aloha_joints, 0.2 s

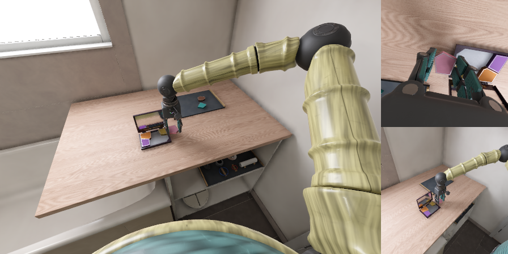R joints 113 26 61 106 106 68 67, 694 -6 62, 0 -1 -100, -8 100 -1, 47. Torso joints 548. Camera 131 -12 601, 71 -10 -69, -14 -99 0
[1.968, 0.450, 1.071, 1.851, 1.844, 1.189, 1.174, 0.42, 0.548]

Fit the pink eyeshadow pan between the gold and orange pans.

[1.952, 0.353, 1.094, 1.793, 1.869, 1.188, 1.204, 0.33, 0.548]
